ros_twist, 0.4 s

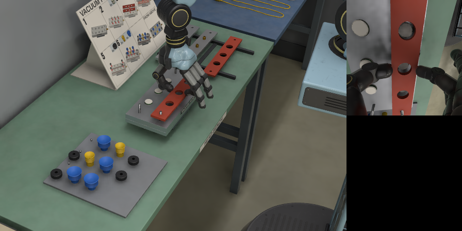R 556 74 83, -12 1 -99, -99 10 12, 40, tips 0 -33 159, 30 95 176, 0 31 161, -30 95 176. Base. Camera 105 1472 1144, 25 -75 -62, -93 -35 5

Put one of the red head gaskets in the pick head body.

twist: {linear: {x: 0.000, y: 0.001, z: -0.026}, angular: {x: 0.00, y: 0.00, z: 0.00}}
gripper: {position: 0.026}
thumb: {thumb_x: 0.000, thumb_y: 0.000, thumb_z: 0.000}
index: {index_x: 0.000, index_y: 0.000, index_z: 0.000}
middle: {middle_x: 0.000, middle_y: 0.000, middle_z: 0.000}
ring: {ring_x: 0.000, ring_y: 0.000, ring_z: 0.000}
cmd_vel: {linear: {x: 0.000, y: 0.000}, angular: {z: 0.000}}
